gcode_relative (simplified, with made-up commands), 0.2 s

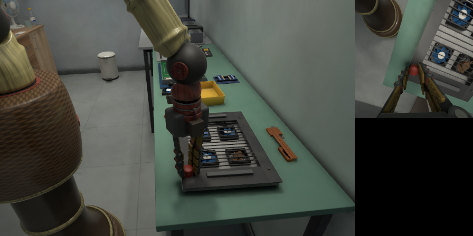R 405 -480 57, 0 0 -100, 100 -1 0, 27. Camera 164 -875 493, 41 75 -52, 87 -49 -3

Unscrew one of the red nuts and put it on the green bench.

G91 G1 X0.0 Y0.0 Z0.0 A0.1 B0.0 C25.5 S22.7
